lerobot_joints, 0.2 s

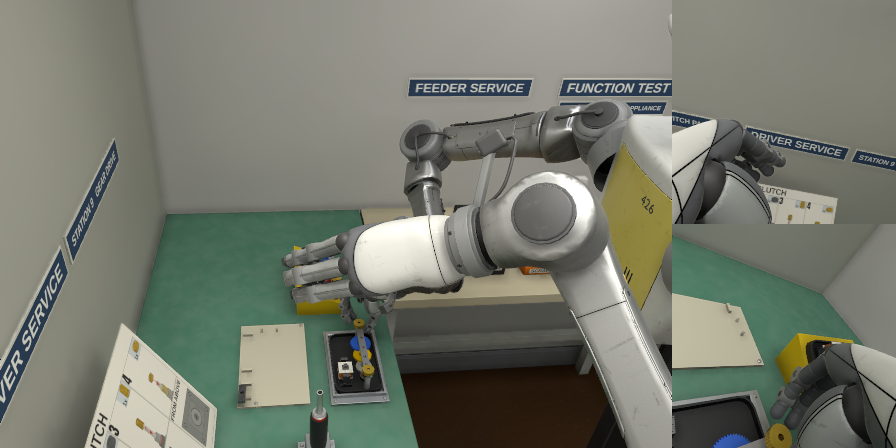R joints 59 44 -100 119 25 -97 141, 535 -172 872, 3 -2 -100, 77 -63 4, 30, tips 15 27 134, 26 73 135, 7 73 135, -11 45 65. L joints 45 75 -7 135 68 -79 105, 587 266 1394, 34 -66 -67, -90 -43 -3, 104, tips 9 10 133, 25 -112 135, 7 -113 135, -11 -113 131. Torso joints 833. Camera 600 762 1776, 0 -83 -56, -100 -2 4
{"right_j1.pos": 58.5, "right_j2.pos": 43.8, "right_j3.pos": -99.6, "right_j4.pos": 119.5, "right_j5.pos": 25.3, "right_j6.pos": -97.3, "right_j7.pos": 140.6, "right_grip.pos": 29, "right_thumb_x.pos": 14.7, "right_thumb_y.pos": 27.1, "right_thumb_z.pos": 134.0, "right_index_x.pos": 26.1, "right_index_y.pos": 73.3, "right_index_z.pos": 135.0, "right_middle_x.pos": 7.2, "right_middle_y.pos": 73.3, "right_middle_z.pos": 134.7, "right_ring_x.pos": -10.7, "right_ring_y.pos": 44.7, "right_ring_z.pos": 64.6, "left_j1.pos": 45.0, "left_j2.pos": 75.0, "left_j3.pos": -6.6, "left_j4.pos": 134.7, "left_j5.pos": 68.3, "left_j6.pos": -78.9, "left_j7.pos": 105.0, "left_grip.pos": 100, "left_thumb_x.pos": 8.8, "left_thumb_y.pos": 9.9, "left_thumb_z.pos": 133.1, "left_index_x.pos": 24.9, "left_index_y.pos": -112.5, "left_index_z.pos": 134.8, "left_middle_x.pos": 6.5, "left_middle_y.pos": -112.5, "left_middle_z.pos": 135.3, "left_ring_x.pos": -11.4, "left_ring_y.pos": -113.1, "left_ring_z.pos": 131.3, "t1.pos": 833.1}

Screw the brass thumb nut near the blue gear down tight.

{"right_j1.pos": 59.3, "right_j2.pos": 45.7, "right_j3.pos": -101.4, "right_j4.pos": 121.1, "right_j5.pos": 22.1, "right_j6.pos": -93.8, "right_j7.pos": 136.6, "right_grip.pos": 30, "right_thumb_x.pos": 15.1, "right_thumb_y.pos": 27.5, "right_thumb_z.pos": 133.9, "right_index_x.pos": 26.1, "right_index_y.pos": 74.0, "right_index_z.pos": 135.0, "right_middle_x.pos": 7.2, "right_middle_y.pos": 73.9, "right_middle_z.pos": 134.7, "right_ring_x.pos": -10.7, "right_ring_y.pos": 43.5, "right_ring_z.pos": 70.2, "left_j1.pos": 45.1, "left_j2.pos": 75.0, "left_j3.pos": -6.6, "left_j4.pos": 134.8, "left_j5.pos": 68.3, "left_j6.pos": -78.9, "left_j7.pos": 105.1, "left_grip.pos": 100, "left_thumb_x.pos": 8.8, "left_thumb_y.pos": 9.9, "left_thumb_z.pos": 133.1, "left_index_x.pos": 24.9, "left_index_y.pos": -112.5, "left_index_z.pos": 134.8, "left_middle_x.pos": 6.5, "left_middle_y.pos": -112.5, "left_middle_z.pos": 135.3, "left_ring_x.pos": -11.4, "left_ring_y.pos": -113.1, "left_ring_z.pos": 131.3, "t1.pos": 833.2}
